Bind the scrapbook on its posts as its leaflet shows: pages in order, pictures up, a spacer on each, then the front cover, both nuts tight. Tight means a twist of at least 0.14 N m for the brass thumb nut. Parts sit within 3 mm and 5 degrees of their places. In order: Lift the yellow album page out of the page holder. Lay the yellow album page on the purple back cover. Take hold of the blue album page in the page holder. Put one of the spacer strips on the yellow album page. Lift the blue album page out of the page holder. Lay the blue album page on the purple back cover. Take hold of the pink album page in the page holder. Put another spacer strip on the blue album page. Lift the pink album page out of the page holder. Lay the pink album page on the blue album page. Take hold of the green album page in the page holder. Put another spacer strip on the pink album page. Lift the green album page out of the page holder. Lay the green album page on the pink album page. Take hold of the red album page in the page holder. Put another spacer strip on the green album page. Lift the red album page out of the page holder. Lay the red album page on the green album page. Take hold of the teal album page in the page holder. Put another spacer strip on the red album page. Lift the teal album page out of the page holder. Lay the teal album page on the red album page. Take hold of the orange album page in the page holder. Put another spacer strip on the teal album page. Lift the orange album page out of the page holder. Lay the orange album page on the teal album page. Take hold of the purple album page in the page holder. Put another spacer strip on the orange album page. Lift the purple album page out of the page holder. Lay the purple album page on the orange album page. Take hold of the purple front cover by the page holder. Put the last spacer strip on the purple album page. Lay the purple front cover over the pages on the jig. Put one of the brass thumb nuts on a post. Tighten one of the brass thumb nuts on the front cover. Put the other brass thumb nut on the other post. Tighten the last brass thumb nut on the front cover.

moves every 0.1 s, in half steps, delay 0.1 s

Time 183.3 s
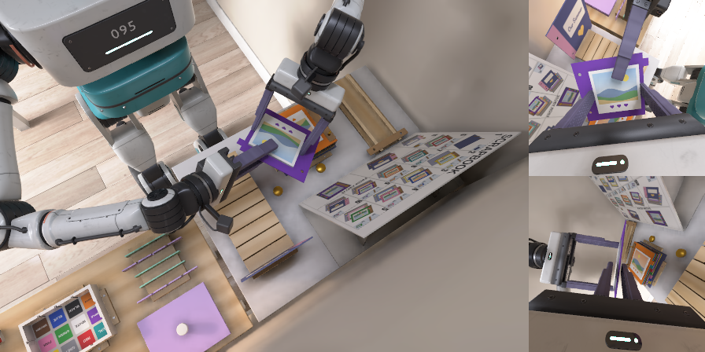C571 R511661322570536561473593476020e390650276 L515665329472593476410484542107e552618417

R487494488
R473486474499498498500 L503500501
R457480457495496498500e462488491 L507504508
R448484434484492493497e458484491 L517512517502494499500
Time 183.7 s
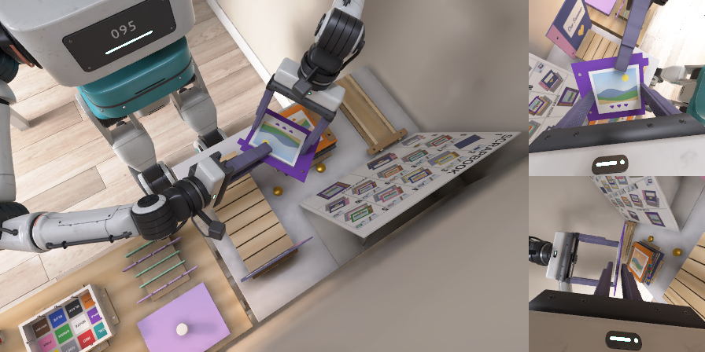C571 R507659318570536562474593475020e387650276 L515665329472593476410484542107e552618417

R448492413471484486500e472488494 L525522526506484498500
R454506395458474480500e490492497 L532536537511470496500
R464520381442466473500e514486497 L535548546519452493500
R472528374432460469500e529480497 L536558553526436490500
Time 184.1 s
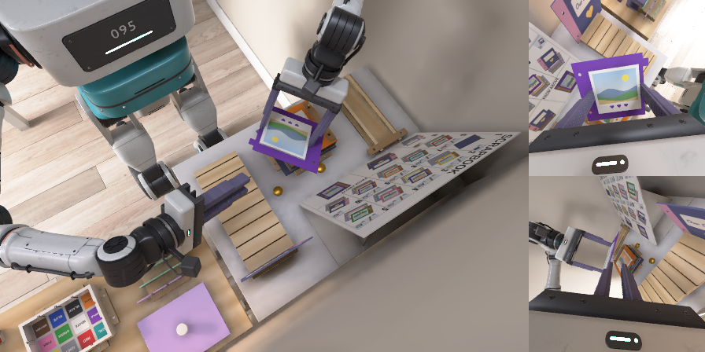C571 R496659298566543561490586450017e380647275 L521671336479595477404484524107e552619423

R476532368428458466500e535472497 L535564557532426489500
R478536367427460467500 L530566555531424490500e499500498
R478536367427460468500 L525566548526432490500e500500496
R483538380434464470500 L519560538520448492500
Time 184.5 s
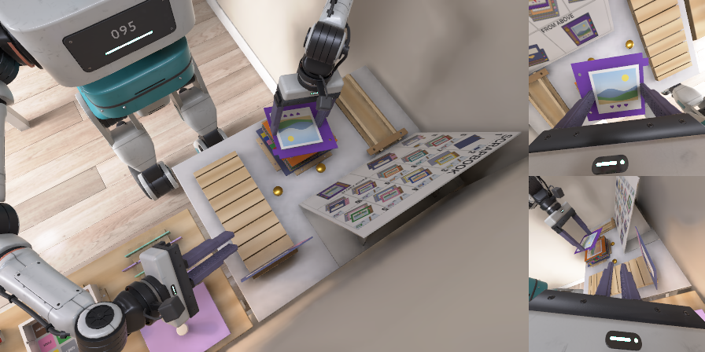C571 R490666270561558554529547417017e387642274 L528685348495600491405493468107e552620426

R490544403446470476500 L512554525515466494500
R497556432459480484500 L506542515507482497500
R502562463475490491500 L502528506502492499500
R507570486488496496500 L501514502500498500500
